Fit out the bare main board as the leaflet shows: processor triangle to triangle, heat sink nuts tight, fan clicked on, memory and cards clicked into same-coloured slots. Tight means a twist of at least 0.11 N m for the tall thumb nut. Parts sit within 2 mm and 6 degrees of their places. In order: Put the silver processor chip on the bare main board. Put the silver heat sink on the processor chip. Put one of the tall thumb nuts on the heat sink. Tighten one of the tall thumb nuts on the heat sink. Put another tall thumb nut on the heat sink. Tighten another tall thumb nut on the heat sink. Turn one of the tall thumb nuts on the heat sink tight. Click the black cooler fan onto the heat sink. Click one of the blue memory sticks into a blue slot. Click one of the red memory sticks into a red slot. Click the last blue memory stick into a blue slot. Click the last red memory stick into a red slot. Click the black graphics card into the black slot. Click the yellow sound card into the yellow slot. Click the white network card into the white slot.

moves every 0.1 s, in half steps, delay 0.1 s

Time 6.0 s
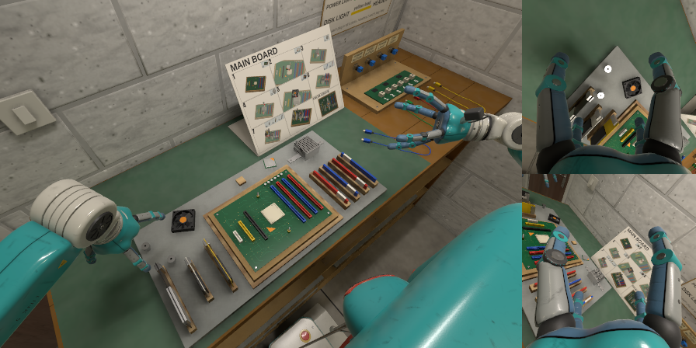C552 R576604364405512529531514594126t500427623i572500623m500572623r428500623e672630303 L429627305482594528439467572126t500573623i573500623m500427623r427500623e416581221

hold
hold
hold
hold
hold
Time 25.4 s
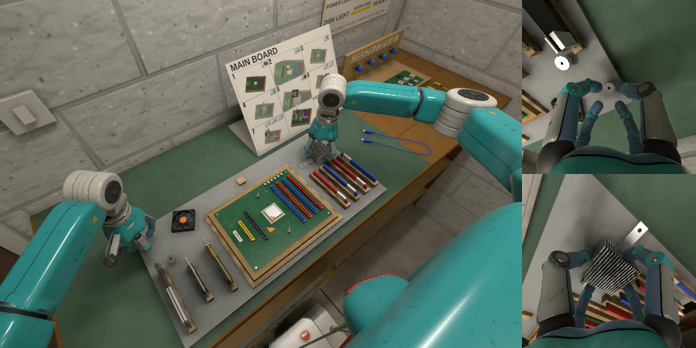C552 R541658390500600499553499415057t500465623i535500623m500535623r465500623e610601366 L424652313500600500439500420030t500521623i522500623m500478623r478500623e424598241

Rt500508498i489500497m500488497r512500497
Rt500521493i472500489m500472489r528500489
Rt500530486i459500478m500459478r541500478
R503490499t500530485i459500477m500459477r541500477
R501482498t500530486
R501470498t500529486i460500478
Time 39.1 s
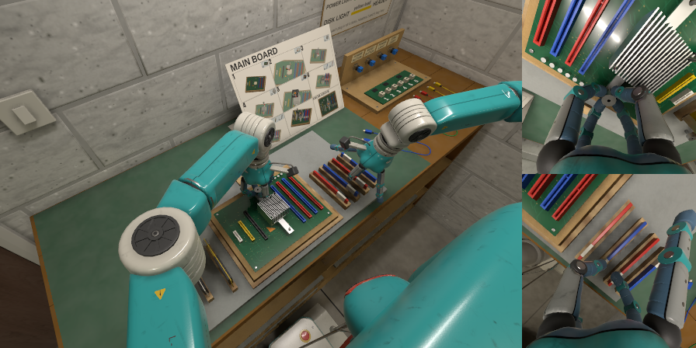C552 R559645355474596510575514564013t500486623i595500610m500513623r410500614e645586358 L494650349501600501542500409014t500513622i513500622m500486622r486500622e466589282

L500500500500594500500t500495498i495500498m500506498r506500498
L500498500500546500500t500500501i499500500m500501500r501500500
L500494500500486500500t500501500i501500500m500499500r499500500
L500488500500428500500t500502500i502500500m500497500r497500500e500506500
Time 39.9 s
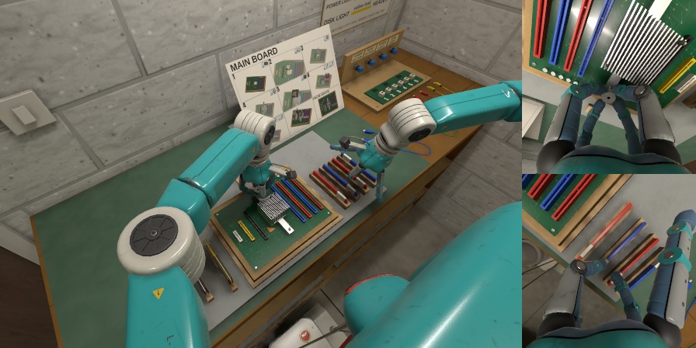C552 R559645356474596510575514564013t500486623i595500610m500513623r410500614e645586358 L494648349501600501545500411020t500516623i517500622m500483623r483500623e466589282

L501496498501382498500t500501500i501500501r499500500
L501498498501382498500t500502501m500499500r498500500
L501498498500382500500i501500501
L501498498500382500500m500499500
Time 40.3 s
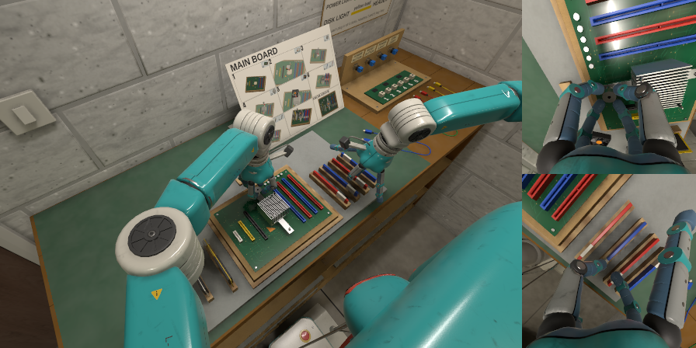C552 R559645356474596510575514564013t500486623i595500610m500513623r410500614e645586358 L494648349501600501598499479022t500518622i518500623m500482623r482500623e466589282

L501496498500380500500m500499500
L501496498500380500500
L503498499500382500500e503510499
L503498499501382498500
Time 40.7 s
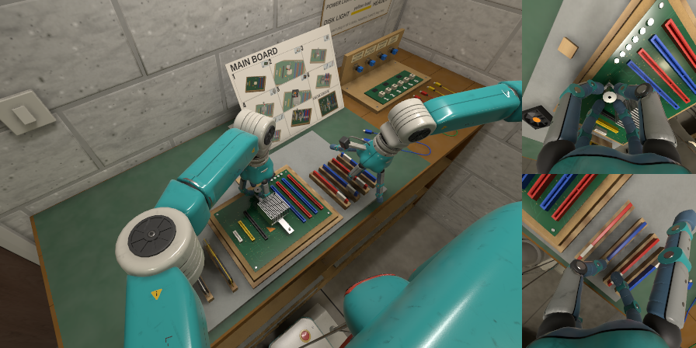C552 R559645356474596510575514564013t500486623i595500610m500513623r410500614e645586358 L494648349500600501578499563024t500519623i519500623m500481623r482500623e466589282

L501498498501382498500
L499496497498382499500
L501498498498382499500
L503498499500382500500
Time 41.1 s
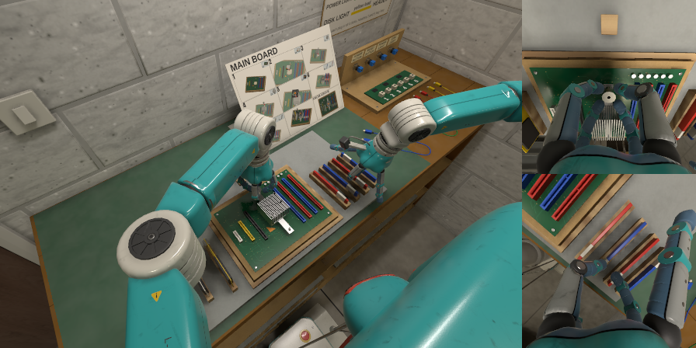C552 R559645355474596510575514564013t500486623i595500610m500513623r410500614e645586358 L494648349501600501500499600024t500519623i519500623m500481623r481500623e466590282

L501498498500382500500
L501498498500382500500
L503498499500380500500m500498501
L503496499500380500500e504514498
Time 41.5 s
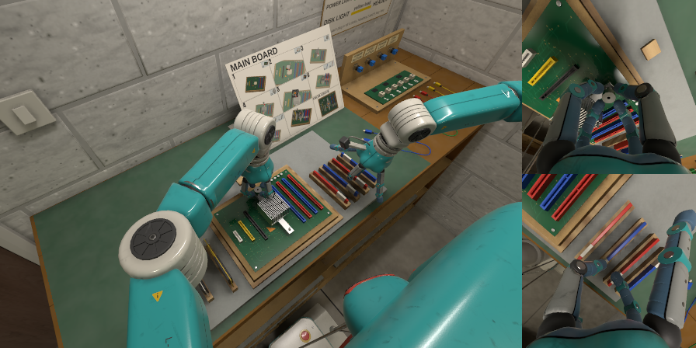C552 R559645356474596510575514564013t500486623i595500610m500513623r410500614e645586358 L494648349500600501423500563023t500519623i519500623m500482622r481500623e466591282

L501496498500382500500
L499498497500382500500
L498498499501382498500
L501502498501382498500
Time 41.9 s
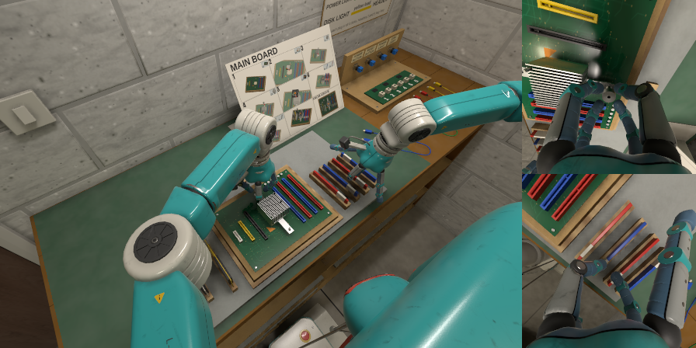C552 R559645356474596510575514564013t500486623i595500610m500513623r410500614e645586358 L494648349500600501402500479025t500519623i519500623m500481623r481500623e467593281

L501504498498408499500t500495500i495500500m500505500r504500500
L503502499498456499500
L503500499500488500500t500495500i496500500m500506500r504500500
Lt500499500i500500499m500506500r505500500
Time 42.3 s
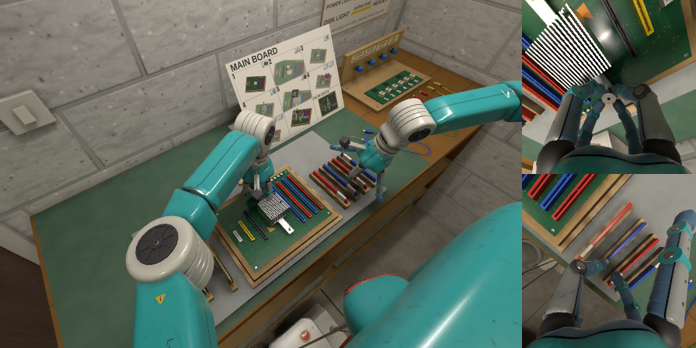C552 R559645356474596510575514564013t500486623i595500610m500513623r410500614e645586358 L494649349501600500433500425019t500516623i516500623m500483624r483500623e467594281

Li501500500
Lt500496498i494500498m500505497r504500498
Lt500492496i488500495m500510494r508500495
L501498498500526500500t500489495i485500493m500513492r512500493
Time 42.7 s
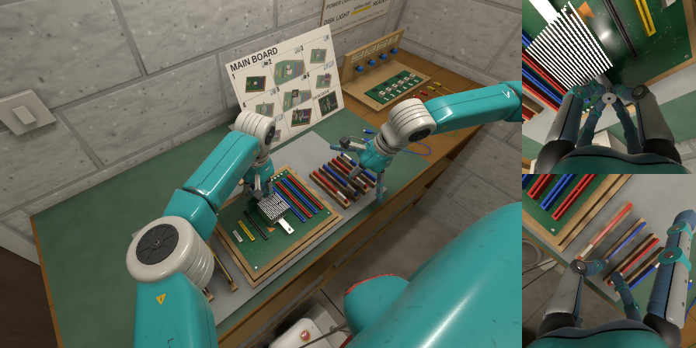C552 R559645356474596510575514564013t500486623i595500610m500513623r410500614e645586358 L494649349501600500434501425015t500515624i515500623m500486624r486500623e467594281

L501498498502574501500t500492497i490500496m500509495r508500496
L500498500502606501500t500493497
L500498500500616500500
L501498498500618500500i490500495m500510495
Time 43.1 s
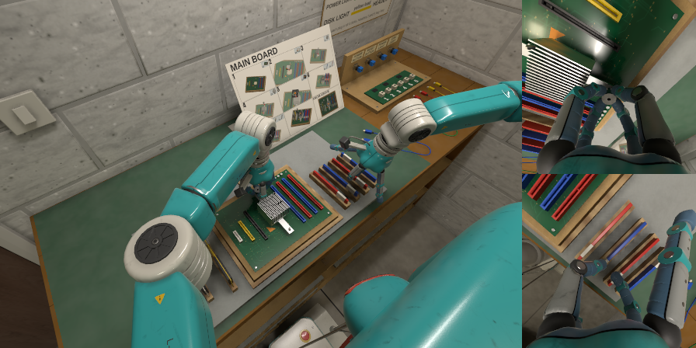C552 R559645355474596510575514564013t500486623i595500610m500513623r410500614e645586358 L494649349501600501404501473014t500514623i514500623m500486623r486500623e467594281

L501498498502620501500t500492496i488500494m500511494r509500495
L500498500502620501500t500491495i487500493m500512493r511500494
L500498500502618501500m500513493
L500498500502618501500
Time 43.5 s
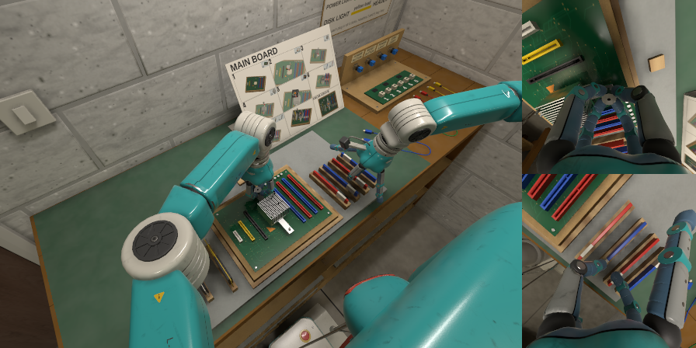C552 R559645355474596510575514564013t500486623i595500610m500513623r410500614e645586358 L494650349500600501419500558014t500513623i514500623m500486623r486500622e467592281

L501496498500618500500
L501496498499618502500
L500498500501618503500
L501498498502618501500
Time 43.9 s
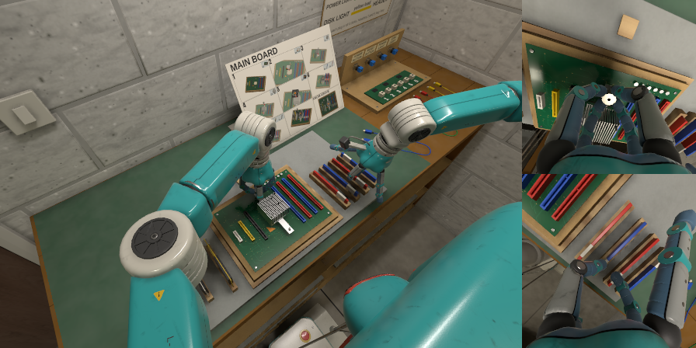C552 R559645356474596510575514564013t500486623i595500610m500513623r410500614e645586358 L494650349500600501494499600014t500514623i513500623m500486623r486500622e466591282

L501496498500618500500
L500498500500620500500
L501498498500620500500
L501496498500618500500
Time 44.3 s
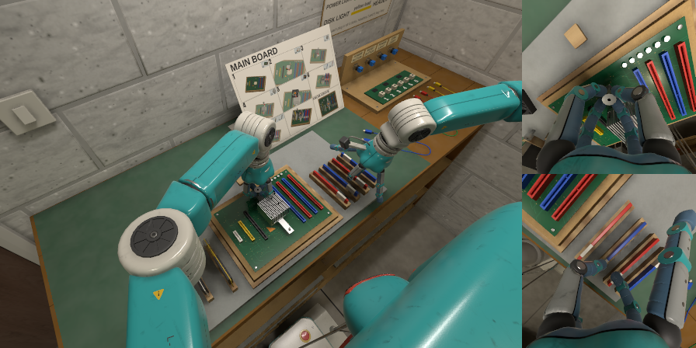C552 R559645356474596510575514564013t500486623i595500610m500513623r410500614e645586358 L494650349501600501574499568014t500514623i513500623m500487623r486500622e466590282

L501498498500618500500e500504500
L501498498502618501500
L501496498502618501500
L501496498500618500500
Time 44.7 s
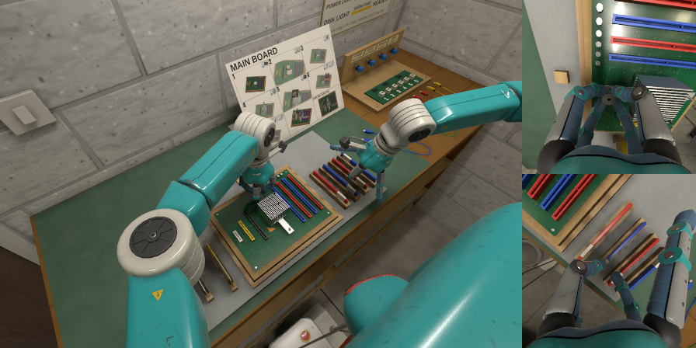C552 R559645355474596510575514564013t500486623i595500610m500513623r410500614e645586358 L494650349501600501599499486014t500514623i513500623m500487623r486500622e466590282

L501498498499618502500
L501498498499618502500
L501498498500620500500
L501498498500620500500
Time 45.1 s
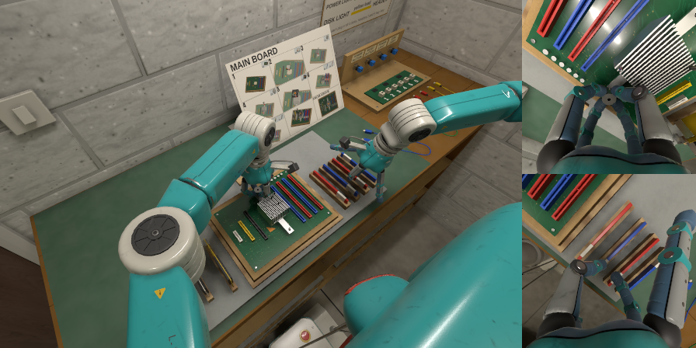C552 R559645356474596510575514564013t500486623i595500610m500513623r410500614e645586358 L494650349501600500552500414014t500514623i513500623m500487623r486500622e466589282

L501496498502618501500
L501496498502592501500t500495498i493500497m500507497r506500497
L501494498500544500500t500499500i499500500m500501500r501500500
L500492500500484500500t500502500i501500500m500499500r499500500
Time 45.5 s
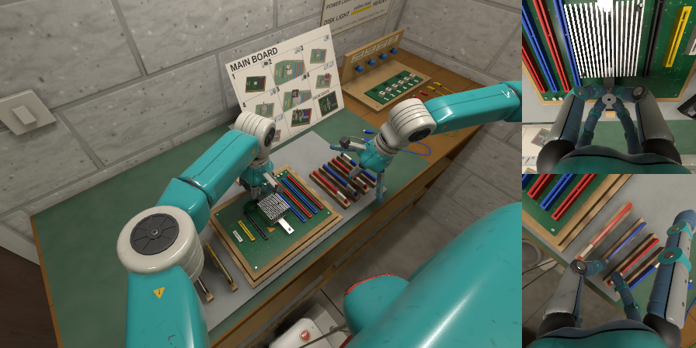C552 R559645356474596510575514564013t500486623i595500610m500513623r410500614e645586358 L494650349501600501480501402014t500514623i514500623m500486623r486500622e466588282

L501492498500428500500t500503500i503500500m500497500r497500500
L501492498500394500500t500503499i503500499m500497499r497500499
L501492498500382500500e500506500
L501496498500382500500m500498500r499500500
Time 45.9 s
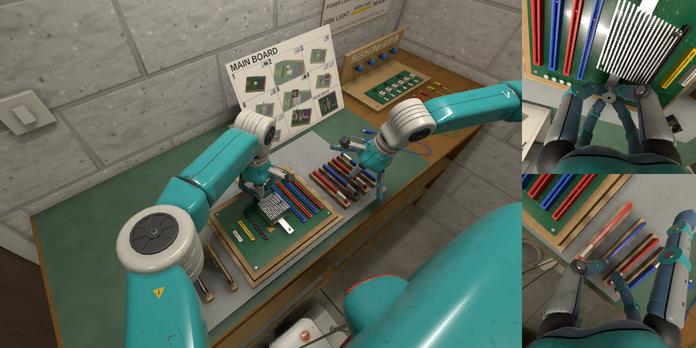C552 R559645356474596510575514564013t500486623i595500610m500513623r410500614e645586358 L494648349501600501536501407021t500517623i517500623m500483623r483500622e466588282

L501498498498382499500t500501500i502500500
L500498500501382498500r499500501
L501498498501382498500i501500501
L501498498500382500500m500499500
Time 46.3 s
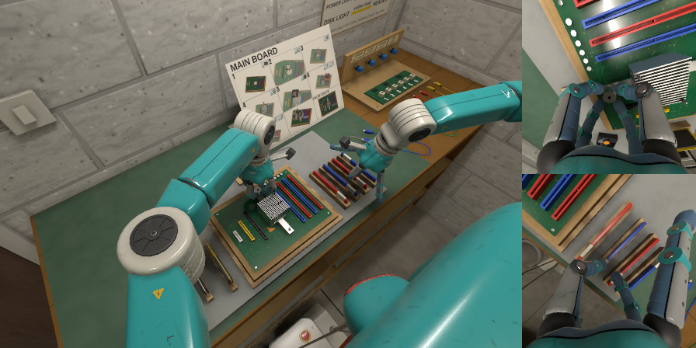C552 R559645356474596510575514564013t500486623i595500610m500513623r410500614e645586358 L494649349501600501595499469023t500519623i519500623m500482623r482500623e466589282

L501496498500380500500r499500500
L501496498500380500500
L501496498500382500500
L501498498500382500500
